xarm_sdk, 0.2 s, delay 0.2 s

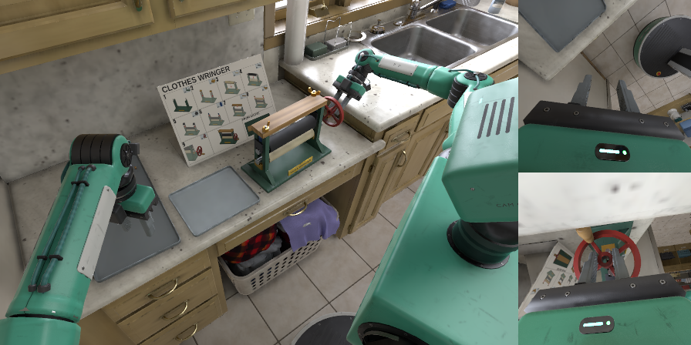R 516 -623 122, 19 68 -71, -96 27 1, 26. L 599 208 284, -1 0 -100, -94 -35 1, 44. Base. Camera 173 372 856, 39 -56 -73, -82 -57 0
right.set_servo_cartesian([516.4, -622.8, 122.2, 179.4, 44.4, -106.2])
right.set_gripper_position(198)
left.set_servo_cartesian([599.3, 207.8, 284.1, 179.5, 0.2, -69.4])
left.set_gripper_position(341)
base.move(0.0, 0.0, 0.0)

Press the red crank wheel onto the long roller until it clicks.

right.set_servo_cartesian([516.8, -612.2, 105.8, 180.1, 45.0, -105.7])
right.set_gripper_position(1)
left.set_servo_cartesian([599.1, 207.8, 284.1, 179.5, 0.2, -69.5])
